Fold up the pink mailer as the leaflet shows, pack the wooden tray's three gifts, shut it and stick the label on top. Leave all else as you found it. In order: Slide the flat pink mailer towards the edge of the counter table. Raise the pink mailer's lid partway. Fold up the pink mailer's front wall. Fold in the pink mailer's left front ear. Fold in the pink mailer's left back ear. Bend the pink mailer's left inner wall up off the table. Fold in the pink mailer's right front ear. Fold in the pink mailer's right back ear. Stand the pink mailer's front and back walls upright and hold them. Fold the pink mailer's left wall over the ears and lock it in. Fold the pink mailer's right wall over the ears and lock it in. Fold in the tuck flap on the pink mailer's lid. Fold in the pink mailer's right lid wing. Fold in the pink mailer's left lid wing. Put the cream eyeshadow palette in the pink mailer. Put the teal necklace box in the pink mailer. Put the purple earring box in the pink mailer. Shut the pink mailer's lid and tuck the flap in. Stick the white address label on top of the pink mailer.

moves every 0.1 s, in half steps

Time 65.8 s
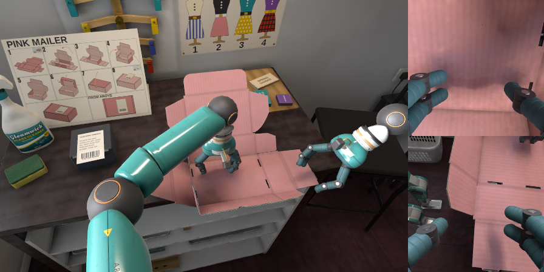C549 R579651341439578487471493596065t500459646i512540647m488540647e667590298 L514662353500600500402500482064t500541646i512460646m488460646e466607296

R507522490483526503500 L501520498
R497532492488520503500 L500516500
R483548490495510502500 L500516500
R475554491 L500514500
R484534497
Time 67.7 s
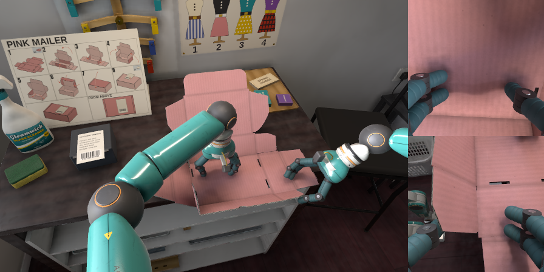C549 R571662339437577489483500599065t500459646i512540647m488540647e664595303 L514665353501600501402501482064t500541645i512460647m488460647e466609296

R478494538 L500530500t500500501i500498501
R483488547 Li500497501m500495501
R485484548t500500499
R481484546
R477486542 Lm500494501
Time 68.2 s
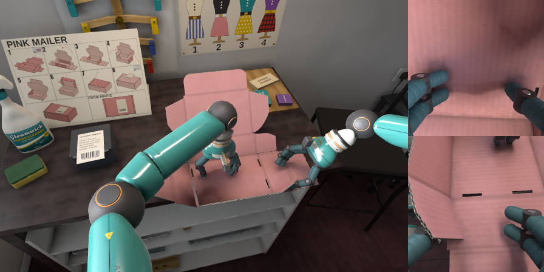C549 R565659350437576488483501599066t500457645i512540647m488540647e657597309 L515665353501600501402501482064t500542645i512461646m488461647e466609296

R475488535 Li500496501
R483492523
Rt500503500 Lm500493501
hold
Li500495501
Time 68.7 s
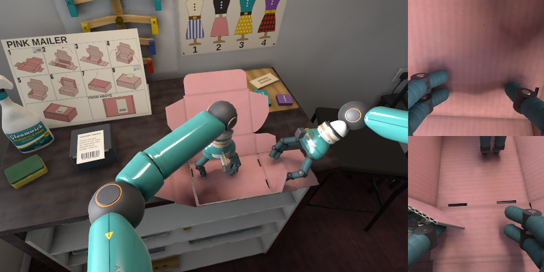C549 R562658354437577489483500599065t500458645i512540647m488540647e653597312 L515665353501600501402501482064t500542645i512460646m488461647e466609296

L497530501m500492501
hold
R499502506t500503500
Lm500492500
hold
Li500495501
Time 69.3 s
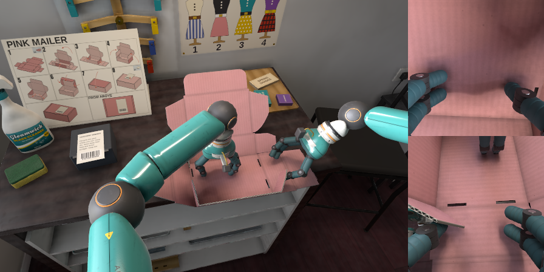C549 R562658354437577489483500599064t500459645i512540647m488540647e653598312 L514665353501600501402501482066t500541646i512460646m488457646e466609296

hold
hold
R475496506t500501501 Lm500498501
R452492505e471490520
R445490490 Lm500499501
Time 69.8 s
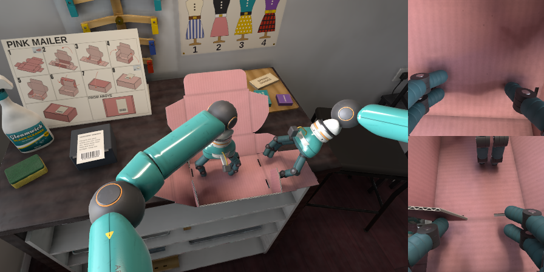C549 R555656354437577489483500599063t500460646i512540647m488540647e650597314 L514665353501600501402501482066t500542646i512460646m488456647e466609296

R448494474 Lm500500501
R454502466 Li500494501m500501501
R460514462t500499500 Lm500502501
R468524464t500498499
R479526469 Lm500503501
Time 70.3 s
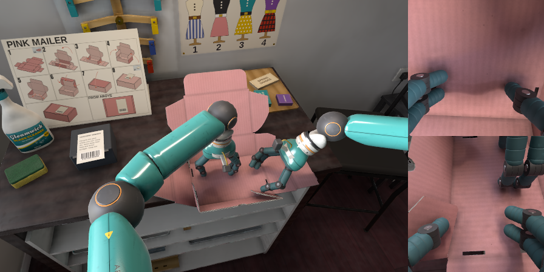C549 R545659344437577489483500599063t500460646i512540647m488540647e646596316 L514665353501600501402501482066t500542646i512460646m488456647e466609296

R493518486 Lm500504500
R507504510t500497500
R526492536 Li500493501m500505500
R543486555 Lm500506500
R567492555t500498500e524498485
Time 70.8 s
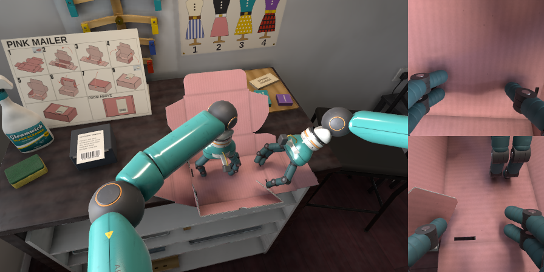C549 R551658350437576489483500599065t500458645i512540647m488540647e648597315 L515665353501600501402501482066t500542646i512460646m488456646e466609296

R585500550t500499500 Lm500507500
R589508551t500501500 Lm500507501
R581516559
R559516573 Li500492501
R533516583 Lt500498500m500506500
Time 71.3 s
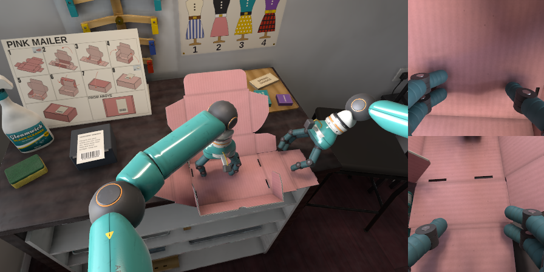C549 R572660366436576489483500599065t500458645i512540647m488540647e652600312 L515665353501600501402501482066t500543646i512460647m488459647e466609296

R503516589e434520538 Li500492501m500506500
R485516592
R485510563
R495506526501502498500 Lm500507500
Li500492501
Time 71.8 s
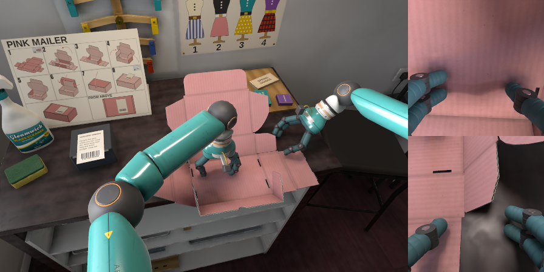C549 R571662381437576489483501599065t500458645i512540647m488540647e637605320 L515665353501600501402501482066t500542645i512460647m488459647e466609296

hold
Lt500497501
hold
R498504504
hold
R498506504
hold
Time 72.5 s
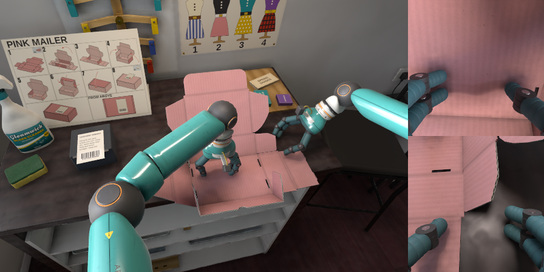C549 R570663381437577489483500599065t500458645i512540647m488540647e637605320 L515665353501600501402501482065t500542646i512459647m488460647e466609296

hold
hold
R483502503t500507500i500493500m500493500 Lt500497500
R468504503t500512500i500488500m500488500
R462504501t500512500i500488500m500488500
R469502497t500501500i500499500m500499500
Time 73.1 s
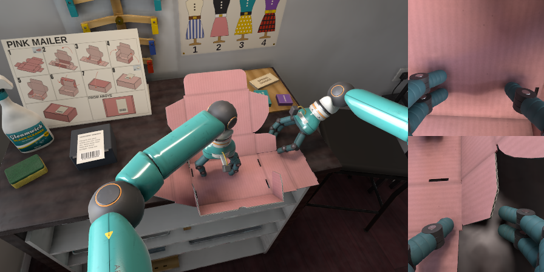C549 R565663381437577489483500599047t500468646i512531647m488531647e634606321 L514665353501600501402501482065t500542645i512459647m488460647e466609296

R484498477t500508499i500494499m500494499 Li500493501m500505500
R499496458t500503500i500496500m500496500
R507492451500500500500t500508499i500493499m500493499e554476478
R504488447t500515495i500488497m500488497e547474478
R497490448t500519493i500483495m500485495e540480479
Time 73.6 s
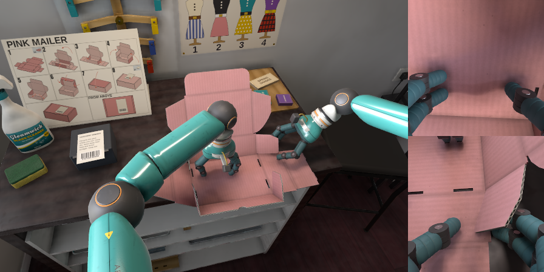C549 R564660370437577490483500599033t500476644i512527646m488524646e644601317 L514665353501600501402501482065t500542645i512459647m488460647e466609296

R494496455t500512496i500488497m500491497e529486485
R494502475t500490504i500503502m500507503
R495500496i500509504m500511504 Lm500504500
Ri500511503
Ri500507502 Li500494501
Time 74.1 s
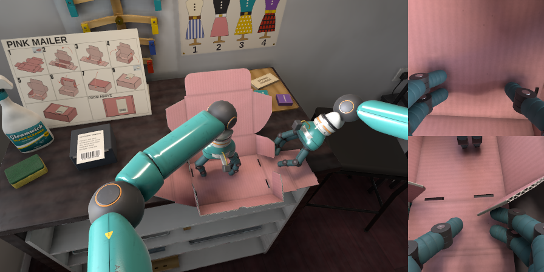C549 R563659363437577489483500599033t500475645i512525647m488524647e648599315 L514665353501600501402501482065t500542645i512459647m488460647e466609296

Ri500505501
Ri500502501
Ri500501500
Ri500499500
R496502500i500498499 Lm500503500
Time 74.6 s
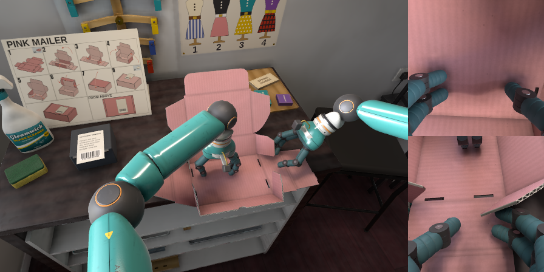C549 R563659363437577489483500599037t500474646i512529648m488525647e648599315 L515665353501600501402501482065t500542645i512459647m488460647e466609296

R478496495
R458490490i500497499
R448488498i500497499
R447490511
R447496520
